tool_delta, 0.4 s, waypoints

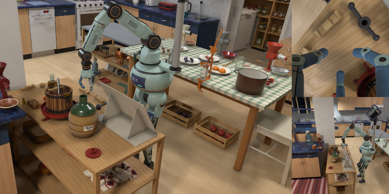R -338 878 1876, 8 99 13, -47 15 -87, 57, tips 0 -36 147, 32 18 147, -32 18 147. Base. Camera 1021, 4 44 90, 100 -8 0

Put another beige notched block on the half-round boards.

R528432594503506538501i500500500m500500500
